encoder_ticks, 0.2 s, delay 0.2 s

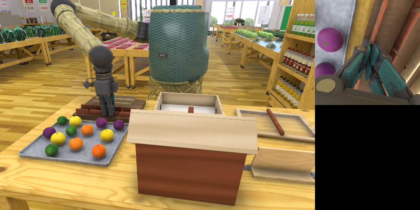R joints 109 25 62 99 105 68 -40, 741 -10 45, 0 0 -100, -96 -29 0, 4. Torso joints 559. Base. Camera 1325 509 423, -82 -40 -42, -44 90 0
3286,2330,2749,3175,3244,2821,1593,4,559,0,0,2048

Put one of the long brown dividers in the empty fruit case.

3296,2331,2754,3177,3253,2831,1591,0,559,0,0,2048
